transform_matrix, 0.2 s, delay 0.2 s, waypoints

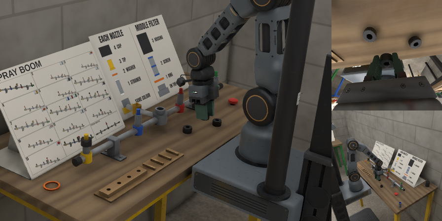R 294 -48 70, -18 -1 -98, 1 -100 0, 29. Base. Camera -529 1365 798, 52 -75 -41, -81 -59 5
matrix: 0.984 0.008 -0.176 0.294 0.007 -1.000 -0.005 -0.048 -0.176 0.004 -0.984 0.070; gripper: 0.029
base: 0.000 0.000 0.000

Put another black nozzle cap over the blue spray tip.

matrix: 0.985 0.011 -0.173 0.341 0.012 -1.000 0.002 0.023 -0.173 -0.004 -0.985 0.110; gripper: 0.000
